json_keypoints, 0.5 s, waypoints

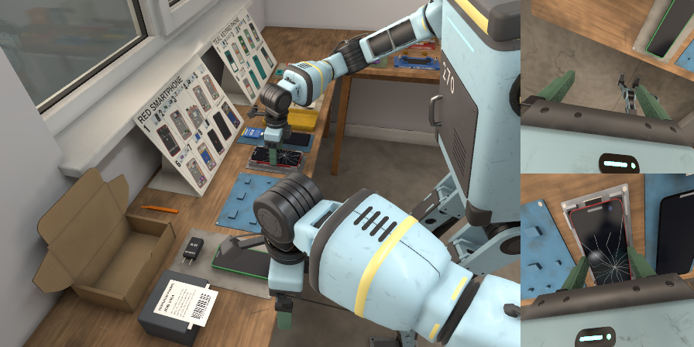R 504 -156 800, 2 -2 -100, -13 -99 1, 70. L 416 402 962, 0 0 -100, 0 -100 0, 110. Base. Camera 393 689 1493, 15 -72 -67, -99 -15 -5
{"right": {"points": [501.9, -154.5, 920.1, 509.6, -112.0, 799.5, 498.0, -201.0, 800.8]}, "left": {"points": [416.2, 401.8, 1082.2, 416.3, 336.8, 962.2, 416.2, 466.8, 962.2]}, "base": [0.0, 0.0, 0.000]}

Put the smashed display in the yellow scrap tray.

{"right": {"points": [500.9, -160.0, 937.7, 507.7, -122.7, 817.0, 497.4, -202.2, 818.5]}, "left": {"points": [416.3, 401.7, 1082.2, 416.3, 336.7, 962.2, 416.3, 466.7, 962.2]}}
